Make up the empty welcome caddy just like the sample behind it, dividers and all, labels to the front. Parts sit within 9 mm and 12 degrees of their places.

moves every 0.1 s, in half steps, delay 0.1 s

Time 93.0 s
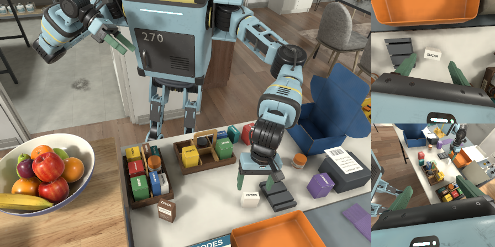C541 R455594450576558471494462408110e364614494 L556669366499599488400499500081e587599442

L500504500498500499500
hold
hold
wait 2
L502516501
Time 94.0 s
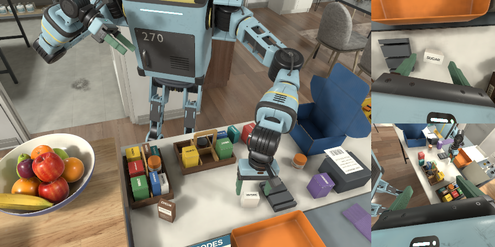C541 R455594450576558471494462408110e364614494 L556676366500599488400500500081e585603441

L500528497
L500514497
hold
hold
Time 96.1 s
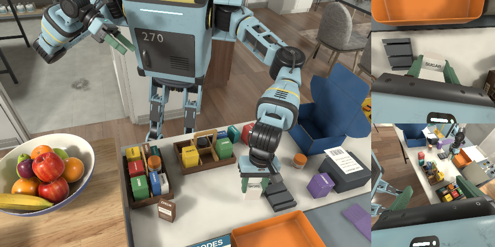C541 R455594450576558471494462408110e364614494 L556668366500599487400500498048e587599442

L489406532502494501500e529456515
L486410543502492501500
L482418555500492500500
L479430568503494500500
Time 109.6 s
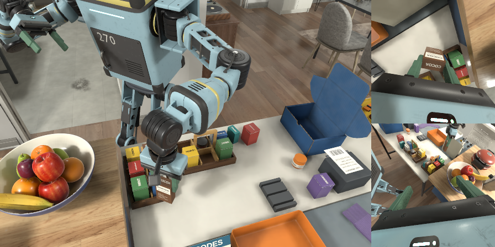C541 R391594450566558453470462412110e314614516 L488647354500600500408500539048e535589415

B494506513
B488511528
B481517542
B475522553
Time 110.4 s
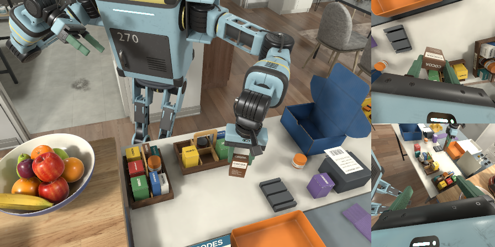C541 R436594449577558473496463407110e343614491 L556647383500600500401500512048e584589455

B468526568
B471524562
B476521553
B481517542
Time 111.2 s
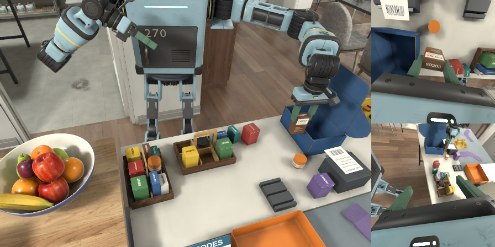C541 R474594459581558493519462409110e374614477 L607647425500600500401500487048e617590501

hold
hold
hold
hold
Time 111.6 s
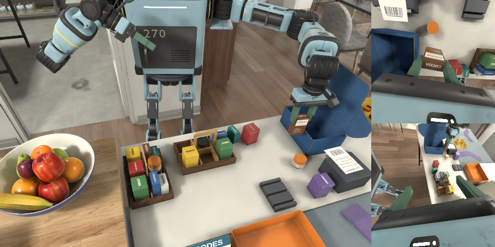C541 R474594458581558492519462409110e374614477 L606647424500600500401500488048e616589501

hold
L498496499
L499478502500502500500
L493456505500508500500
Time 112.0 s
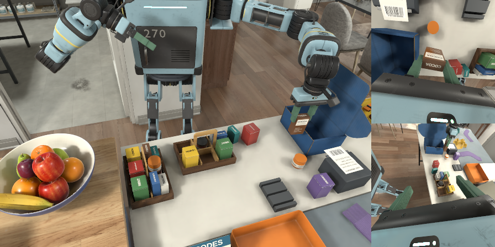C541 R474594458581558493519462409110e374614477 L606646424500600500401500488048e616589501

L480440509500518500500
L465434515500530500500
L457446519500536500500
L455464521500538500500
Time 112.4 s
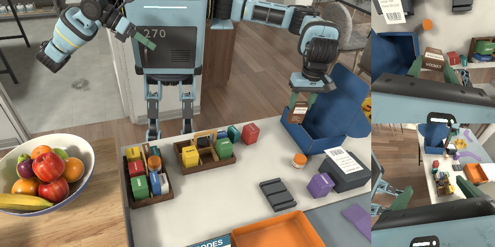C541 R474594458581558493519462409110e374614477 L599632428500600499400500509048e617585503

L453476521502538501500
L453480521502538501500
L450486521501538498500
L448492523500538500500
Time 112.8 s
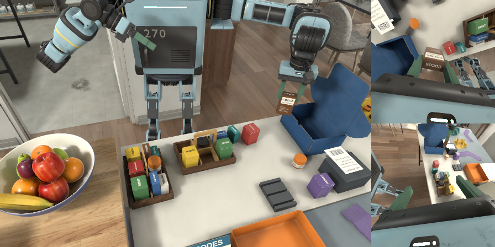C541 R474594458581558493519462409110e374614477 L589628432501600500407501537048e618584503

L448496523500538500500
L448498523502538501500
L447498522502538501500
L448500520500538500500
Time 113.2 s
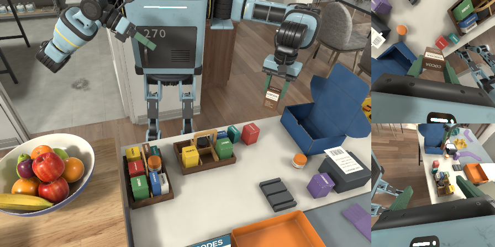C541 R474594458581558493519462409110e374614477 L577627437500600500422500563048e617585502

L447500519500538500500e493494489
L446500516500538500500e490492484
L444498512500538500500
L444502509500536500500
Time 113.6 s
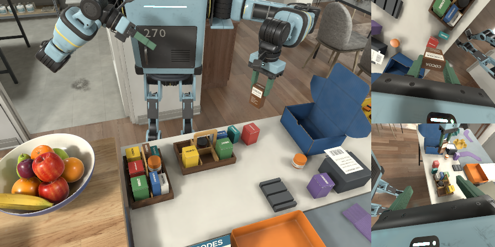C541 R474594458581558493519462409110e374614477 L565627441500600500444500583048e615584499

L444500506500536500500
L443500503500538500500
L443500501500538500500
L443500498500538500500
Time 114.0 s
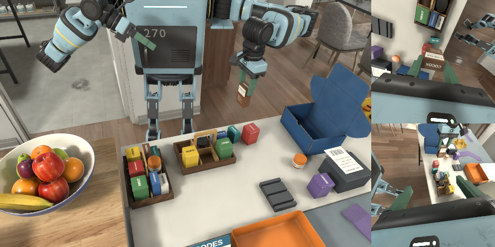C541 R474594458581558493519462409110e374614477 L553627442500600500470501595048e610584492

L444500493500538500500
L443498491500538500500
L443498488500538500500
L446500485500538500500e462492462
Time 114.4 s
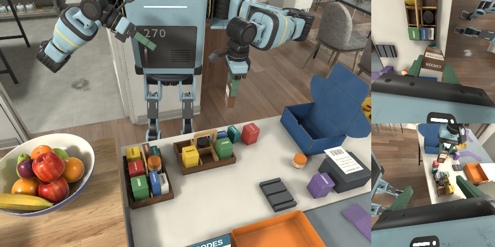C541 R474594458581558493519462409110e374614477 L540627440500600500499500600048e603584483

L448500482500538500500
L448500479500538500500
L448500476500538500500
L449502477500538500500
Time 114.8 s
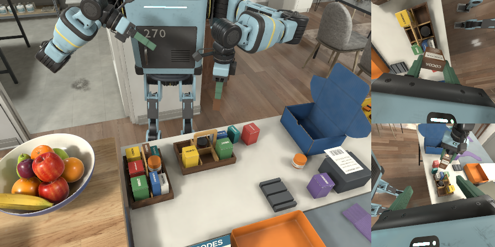C541 R474594458581558492519462409110e374614477 L529627436500600500529500596048e593583475

L450504476500538500500
L452506474499538502500
L452512474497538500500
L452518477498536499500
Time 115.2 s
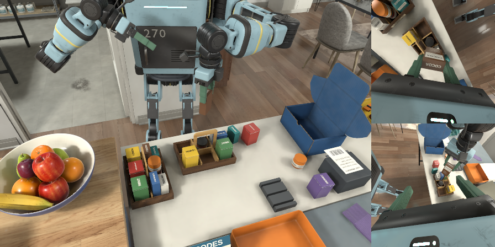C541 R474594458581558492519462409110e374614477 L518629430500600500556500583048e583584469

L456526478500536500500
L461532479500538500500
L464538481498538499500
L467542484498538499500
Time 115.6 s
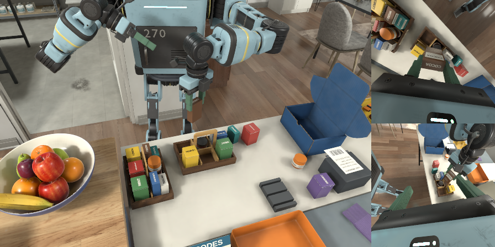C541 R474594458581558493519462409110e374614477 L509635426500600500575500566048e576586466

L473548486500538500500
L479554488499538502500
L483566492499536502500
L488574493500532500500
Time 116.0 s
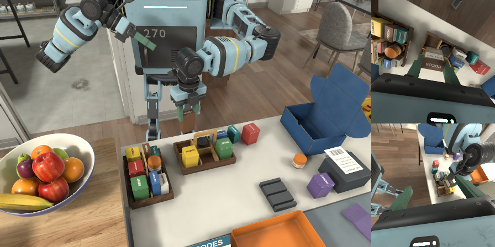C541 R474594458581558492519462409110e374614477 L503648423500600500592500539048e569593463

L491568495500522500500
L494552498500512500500
L500530500
hold
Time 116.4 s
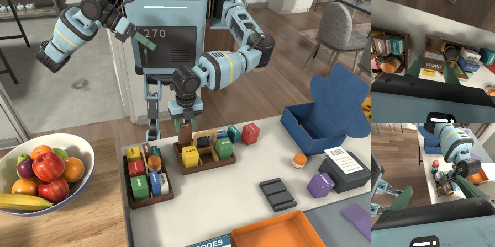C541 R474594458581558493519462409110e374614477 L502660422500600500596500528048e567599464

hold
hold
L502514494
L504528488500502500500
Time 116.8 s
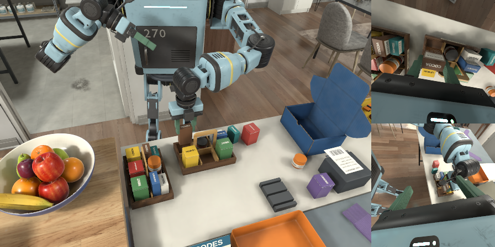C541 R474594458581558492519462409110e374614477 L502661422500600500596500528048e567599464

L504538488
L503542490
L502540494
L502530494
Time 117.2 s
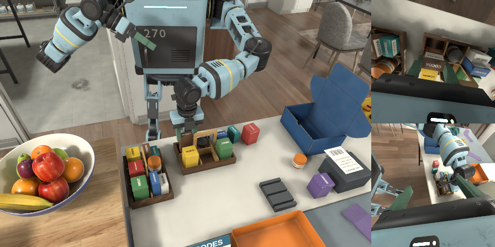C541 R474594458581558493519462409110e374614477 L503669420500600500596500527048e566602464

L502522494
L501518496
L500510497
hold
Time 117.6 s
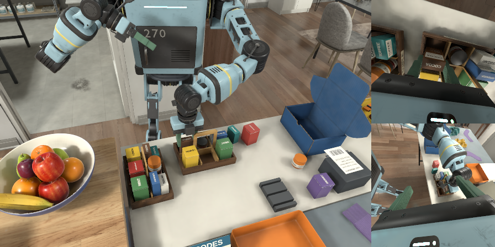C541 R474594458581558493519462409110e374614477 L503674419500600500596500527048e564605464

hold
L500500500500500500510
L500500500500500500508
hold
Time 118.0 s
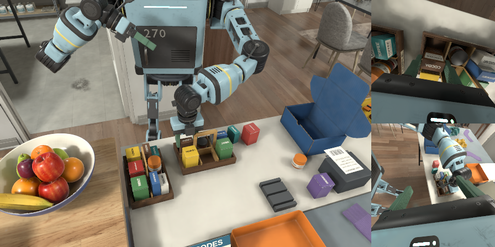C541 R474594458581558493519462409110e374614477 L503674419500600500596500527056e564605464

hold
L500496500
L500478500
L502454501
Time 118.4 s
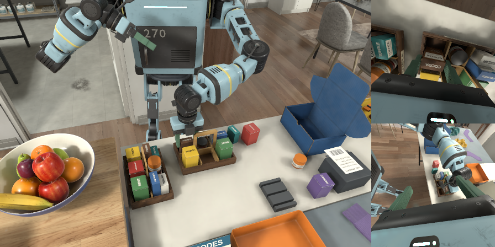C541 R474594458581558493519462409110e374614477 L503673419500600500596500527056e564605464

L504426501500496500500
L509412505502490501500
L518426509499480504500
L529450515496468505503
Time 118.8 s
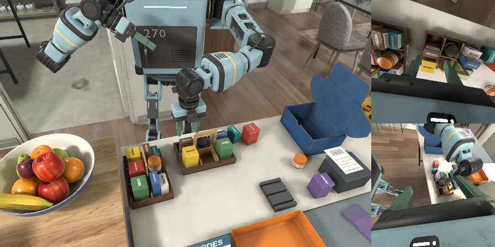C541 R474594458581558493519462409110e374614477 L505657419499600499595501533056e567598464

L536470516496462505500
L539478516496462505500
L539486518495464503503
L539490518493464505506
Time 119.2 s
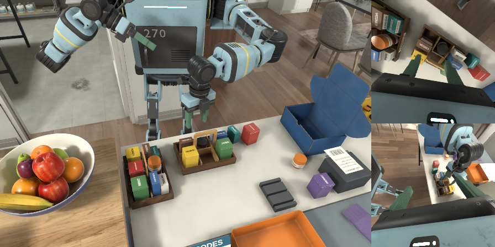C541 R474594458581558493519462409110e374614477 L513650423496600495582506558062e578595467

L540494517495464506500
L542496518495464506503
L541498520495464506500
L541500520497464507503e548496533
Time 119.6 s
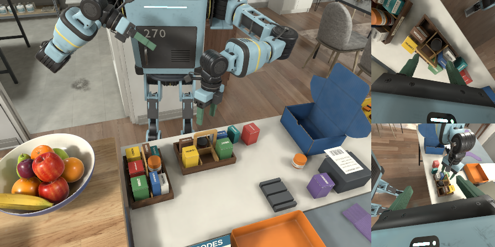C541 R474594458581558493519462409110e374614477 L523649428494599488559513580068e592595475

L542502518498464509500
L543502519500464510503
L542504521500464510500
L541504520503464510504
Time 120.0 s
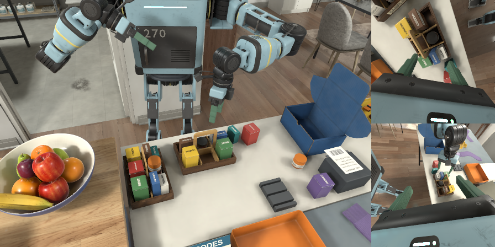C541 R474594458581558493519462409110e374614477 L531649431491599485537517591074e599595481

L541504520504464511500
L539508521506464512500
L539510521507466511500
L539510521507466511500
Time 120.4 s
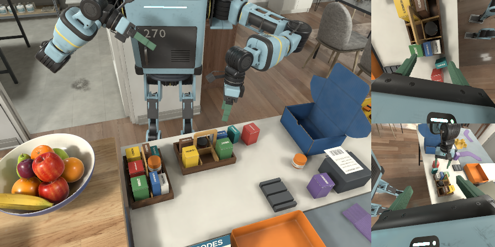C541 R474594458581558493519462409110e374614477 L541651437487598486506515599078e609596492

L538514520508464512500
L538518520510466510503
L536522519510466510500
L533526516510464510500
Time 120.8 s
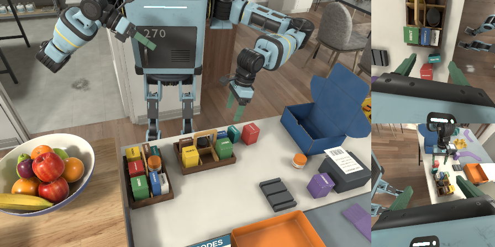C541 R474594458581558493519462409110e374614477 L549655441482598488478508597081e615597501

L530534514508466509500
L526540513507468508500
L518544509505476507500
L512542504502486504500
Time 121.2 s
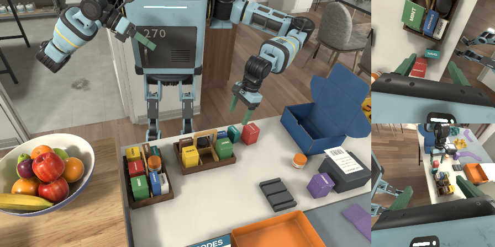C541 R474594458581558493519462409110e374614477 L555662444479597489457501590081e618599505

L506526502500494503500
L502508501500498500500
hold
hold
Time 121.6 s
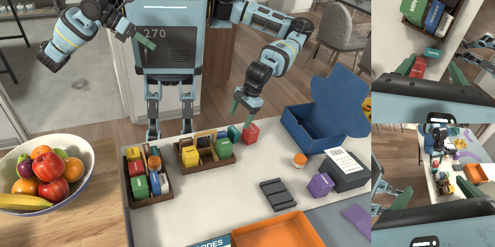C541 R474594458581558492519462409110e374614477 L556667444478597488452500588081e618600507

hold
hold
L497512498
L494526495
L491542495e491510485
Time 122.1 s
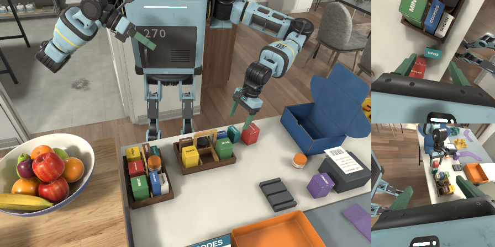C541 R474594458581558493519462409110e374614477 L555669444478597489453500588081e617602506

L491550493
L491546493
L491538495
L494530498
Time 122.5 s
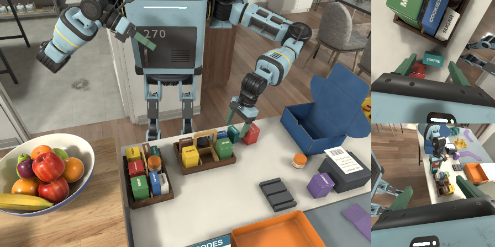C541 R474594458581558493519462409110e374614476 L553678442478597489453500588081e616604504

L494522498
hold
L500502500
hold
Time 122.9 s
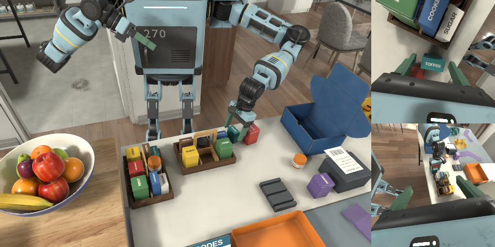C541 R474594458581558493519462409110e374614476 L552682442478597488453500588081e614606502

L500500500500500500460
L500500500500500500460
L500500500500500500460
L500500500500500500460
L500500500500500500460
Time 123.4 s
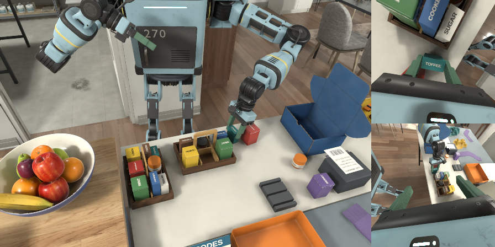C541 R474594458581558493519462409110e374614476 L552682442478597488453500588049e614606502

L500500500500500500490
L500500500500500500490
L500500500500500500490
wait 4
L500480500
L500458500500496500500
L496438499500486500500
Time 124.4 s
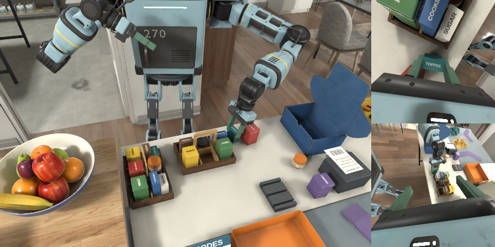C541 R474594458581558493519462409110e374614476 L552679442478597488452500588048e615605503

L491426498500476500500
L485424493500470500500
L479430491500466500500
L472438490502466501500
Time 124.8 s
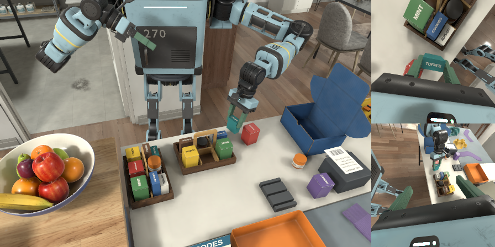C541 R474594458581558493519462409110e374614476 L550663441481597484436500577048e616600502

L463444488502466501500
L453450488500464500500e475484457
L447458486500464500500e467488451
L443466485500466500500
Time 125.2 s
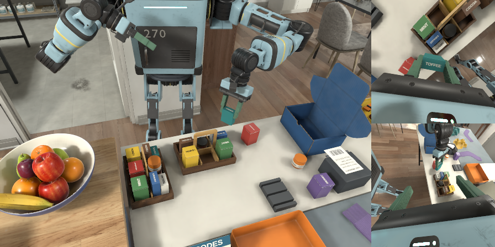C541 R474594458581558493519462409110e374614477 L541651438486597480418500557048e610598493

L438476484500466500500
L435484482500464500500
L435490482499464502500
L435496482499466502500
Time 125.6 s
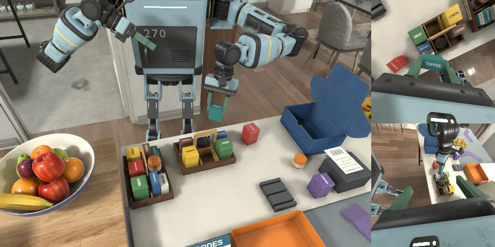C541 R474594458581558493519462409110e374614477 L527647435492597477405500533048e599599481

L434502483500466500500
L434510483500464500500
L437518483500464500500
L443530485500466500500
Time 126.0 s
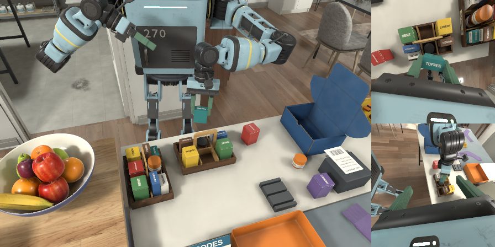C541 R474594458581558493519462409110e374614477 L515647431498597475400500509048e587601473

L449540487498466499500
L459554490497466500500
L471562492499470502500
L484558495500480500500e474524497
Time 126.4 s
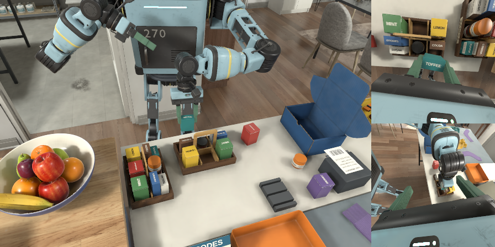C541 R474594458581558493519462409110e374614477 L502658428505597475402500480048e571609467

L494546498500490500500
L499526502
hold
hold
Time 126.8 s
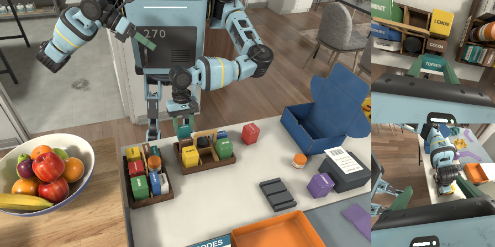C541 R474594458581558493519462409110e374614477 L501666428507597476404500473048e570611467

hold
L503512490
L504524483500498500500
L502536484
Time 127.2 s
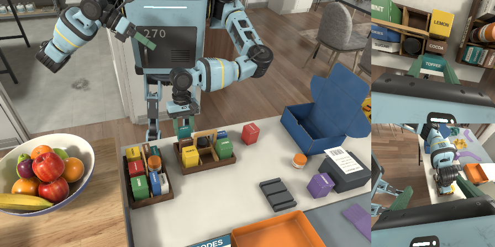C541 R474594458581558493519462409110e374614477 L501668427507597476404500473048e569612468

L503540490
L501538496
L500530497
L500524500
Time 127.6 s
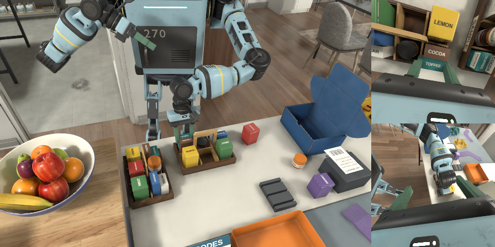C541 R474594458581558493519462409110e374614477 L502677425507597476404500472048e568616469

L501520498
hold
L500502500
hold
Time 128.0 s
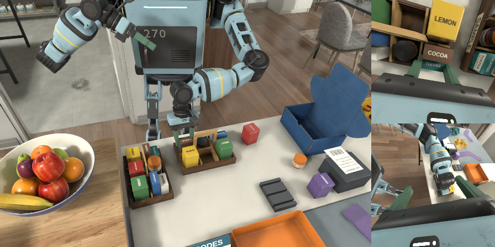C541 R474594458581558493519462409110e374614477 L502680424507597476404500472048e568617469

hold
L502500501500500500510
L500500500500500500508
L500500500
hold
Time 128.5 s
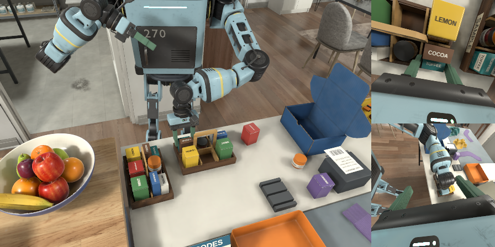C541 R474594458581558493519462409110e374614477 L502680424507597476404500472056e568617469

L500490500
L500470500
L500444500
L500420500
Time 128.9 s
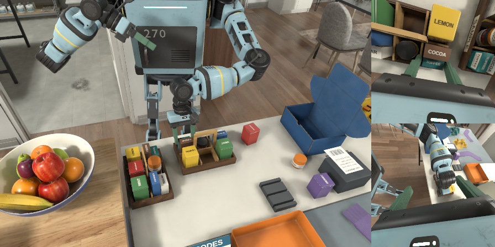C541 R474594458581558493519462409110e374614477 L502675424507597476404500472056e568616469

L504408501
L514404498502498501500
L539420493502492501500
L571450488500482503500
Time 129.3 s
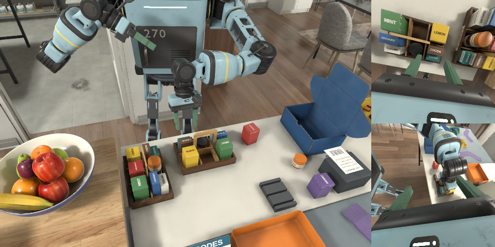C541 R474594458581558493519462409110e374614477 L504655424507597476404500471056e571607467

L594476485499474504503
L603488483495470506500e574488536
L602496482493470509500
L600498480490468512503
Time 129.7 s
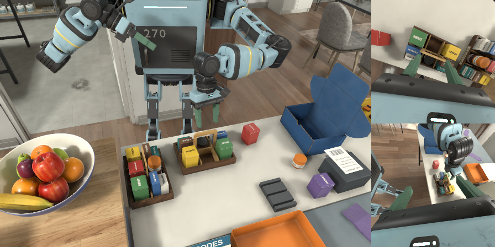C541 R474594458581558492519462409110e374614477 L528649420507596474414493450059e589603474

L599502482492468514506
L602502482492468514500
L602504482494468511504
L603506483498468506500
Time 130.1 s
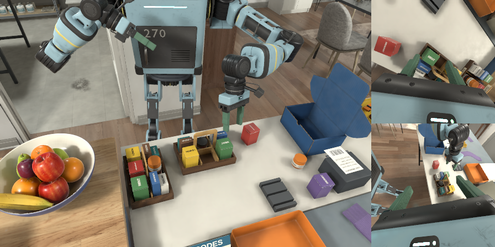C541 R474594458581558493519462409110e374614477 L547650416505595470428483433069e600603483

L602508484503466502503
L602510487506466499500
L600514487509466495503e512488510
L596516489510466490500
